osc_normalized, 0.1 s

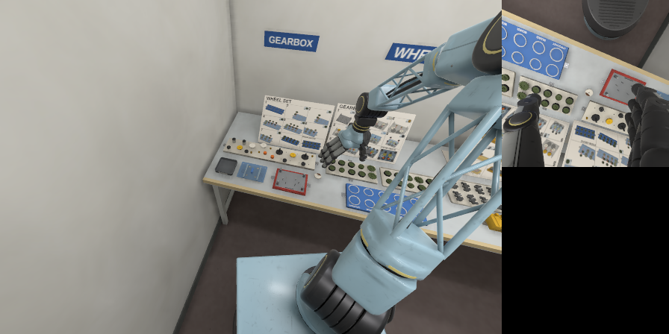R 588 -249 254, 0 0 -100, 0 100 0, 152, tips 0 -92 176, 30 90 178, 0 90 178, -30 90 178. Base. Camera 16 198 931, 63 -3 -78, -5 -100 0

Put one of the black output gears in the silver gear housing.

[0.000, 0.000, 0.000, 0.000, 0.000, 0.000, -1.00, 0.000, 0.000, 0.000, 0.000, 0.000, 0.000, 0.000, 0.000, 0.000, 0.000, 0.000, 0.000, 0.091, 0.002, 0.066]
